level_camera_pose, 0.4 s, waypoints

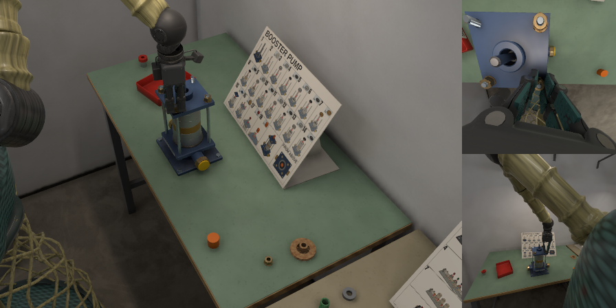R -146 869 1039, -1 100 0, 22 0 -98, 15. Base. Camera 1112, 0 71 70, 100 0 0
R463717510499600500522500402015 B500500500

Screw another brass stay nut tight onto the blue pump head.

R464717510500600500581500441028
